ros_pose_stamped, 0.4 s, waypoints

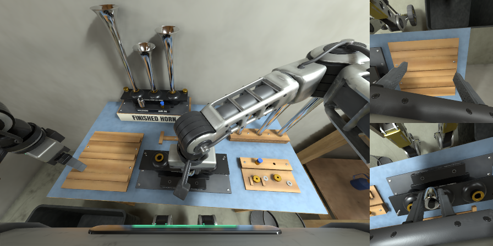R 241 -18 120, 0 -1 -100, 5 100 -1, 28. L 261 365 138, 0 0 -100, 34 94 0, 98. Base. Head 0 52. Camera 116 0 514, 62 0 -78, 0 -100 0
right_pose: {position: {x: 0.2414, y: -0.0183, z: 0.1197}, orientation: {x: -0.025, y: -1.000, z: 0.004, w: 0.001}}
right_gripper: {position: 0.0282}
left_pose: {position: {x: 0.2614, y: 0.3652, z: 0.1380}, orientation: {x: -0.171, y: -0.985, z: -0.002, w: 0.001}}
left_gripper: {position: 0.0985}
base: {forward: 0.0000, left: 0.0000, turn_left: 0.000}
head: {pan: 0.000, tilt: 0.900}

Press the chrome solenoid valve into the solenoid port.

right_pose: {position: {x: 0.2314, y: 0.0557, z: 0.0837}, orientation: {x: -0.023, y: -1.000, z: -0.002, w: 0.000}}
right_gripper: {position: 0.0000}
left_pose: {position: {x: 0.2608, y: 0.3644, z: 0.1371}, orientation: {x: -0.172, y: -0.985, z: -0.002, w: 0.000}}
